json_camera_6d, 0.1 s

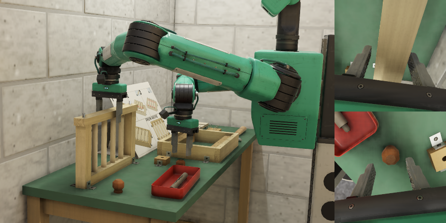R 52 143 1671, -3 99 16, -78 -12 61, 52. L -200 23 1586, -3 99 16, -93 -9 35, 62. Camera 475, 3 -99 -16
{"right": {"position": [0.052, 0.143, 1.671], "rotation": [-0.626, 0.103, -0.773, -0.779, -0.125, 0.614], "gripper": 0.052}, "left": {"position": [-0.200, 0.023, 1.586], "rotation": [-0.361, 0.135, -0.923, -0.932, -0.089, 0.351], "gripper": 0.062}}

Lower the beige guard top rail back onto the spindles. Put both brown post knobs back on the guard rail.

{"right": {"position": [0.052, 0.143, 1.671], "rotation": [-0.626, 0.103, -0.773, -0.779, -0.125, 0.614], "gripper": 0.052}, "left": {"position": [-0.199, 0.013, 1.584], "rotation": [-0.361, 0.134, -0.923, -0.932, -0.091, 0.352], "gripper": 0.062}}
